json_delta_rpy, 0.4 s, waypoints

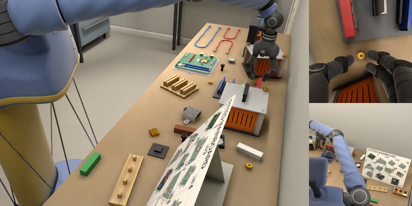R 1003 104 53, 0 0 -100, -80 60 0, 26, tips 0 -25 177, 15 23 178, -15 23 178. Base. Camera 463 -979 662, 4 82 -57, 100 -4 1

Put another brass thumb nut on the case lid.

{"arm": {"position": {"x": 2.9, "y": -1.0, "z": -28.1}, "rotation": {"roll": 0.0, "pitch": -0.4, "yaw": -0.5}, "grip": 0.15, "thumb": {"thumb_x": 0.0, "thumb_y": 2.5, "thumb_z": 0.0}, "index": {"index_x": 0.0, "index_y": -2.7, "index_z": -0.1}, "middle": {"middle_x": 0.0, "middle_y": -2.6, "middle_z": 0.0}}, "base": {"forward": -0.1, "left": 0.0, "turn_left": 0.0}}
